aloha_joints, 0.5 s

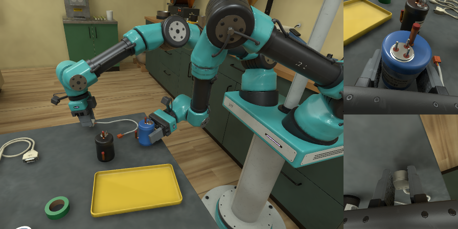R joints -7 74 45 -16 74 31, 804 -159 794, -17 5 -98, -28 -96 0, 25. L joints -22 68 122 -132 90 -11, 611 -9 805, 89 38 -26, 39 -92 0, 55. Camera 761 582 1243, -32 -80 -50, -94 34 7
[-0.379, 1.189, 2.133, -2.305, 1.578, -0.191, 0.59, -0.118, 1.299, 0.783, -0.286, 1.286, 0.546, 0.26]

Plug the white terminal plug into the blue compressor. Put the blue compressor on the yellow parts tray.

[-0.474, 1.134, 1.975, -2.147, 1.461, -0.339, 0.48, -0.178, 1.140, 0.864, -0.276, 1.382, 0.506, 0.00]
